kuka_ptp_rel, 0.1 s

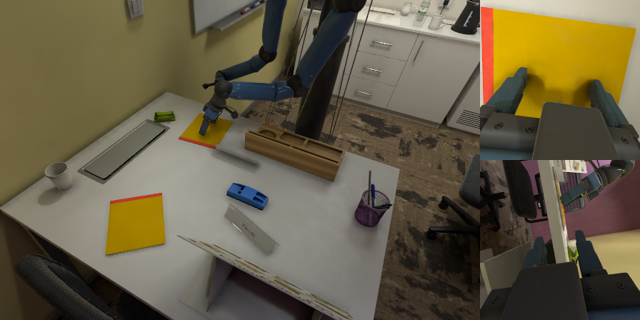R joints 48 -5 67 84 -101 151, 386 -233 317, 58 81 0, 0 0 100, 45. L joints -19 17 82 13 -82 -38, 564 1 337, 20 -30 -93, -83 -56 0, 94. Torso joints 635. Base. Camera 1038 981 1144, -41 -61 -68, -85 53 3

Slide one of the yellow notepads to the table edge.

R: PTP_REL {A1 -0.01, A2 0.06, A3 -0.09, A4 0.00, A5 0.02, A6 -0.02}
L: PTP_REL {A1 -0.68, A2 -0.68, A3 1.01, A4 0.68, A5 -1.47, A6 -3.22}
L: GRIP(94.0)
